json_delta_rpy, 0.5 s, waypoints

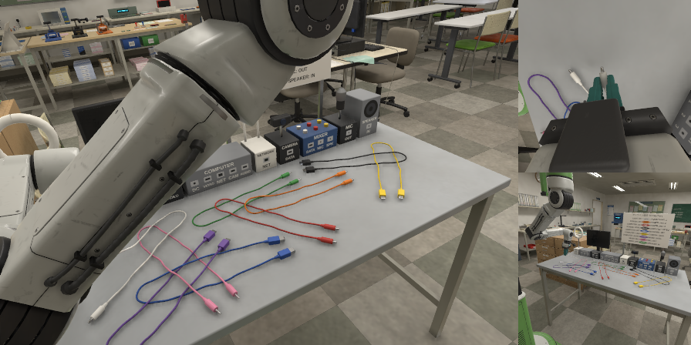R 648 309 872, -6 21 -98, 97 26 0, 12. Base. Camera 41 173 1371, 76 -37 -53, -48 -88 -7

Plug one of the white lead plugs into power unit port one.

{"arm": {"position": {"x": 44.0, "y": -14.1, "z": 14.7}, "rotation": {"roll": 0.0, "pitch": 0.2, "yaw": -37.4}, "grip": 0.00}, "base": {"forward": 0.2, "left": 0.1, "turn_left": 0.0}}
